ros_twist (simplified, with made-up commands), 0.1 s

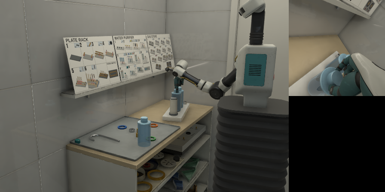R 515 -504 202, 1 1 -100, 39 -92 0, 20, tips 16 23 124, 16 72 125, 7 45 63, -10 42 56, -22 41 51. Base. Camera 15 1504 654, 34 -91 -24, -94 -35 0

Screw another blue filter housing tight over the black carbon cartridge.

twist: {linear: {x: -0.006, y: -0.008, z: -0.003}, angular: {x: -0.02, y: 0.00, z: -1.99}}
gripper: {position: 0.005}
thumb: {thumb_x: 0.000, thumb_y: 0.000, thumb_z: 0.000}
index: {index_x: 0.000, index_y: 0.000, index_z: 0.000}
middle: {middle_x: 0.000, middle_y: 0.000, middle_z: 0.000}
ring: {ring_x: 0.000, ring_y: 0.000, ring_z: 0.000}
little: {little_x: 0.000, little_y: 0.000, little_z: 0.000}
cmd_vel: {linear: {x: 0.000, y: 0.000}, angular: {z: 0.00}}
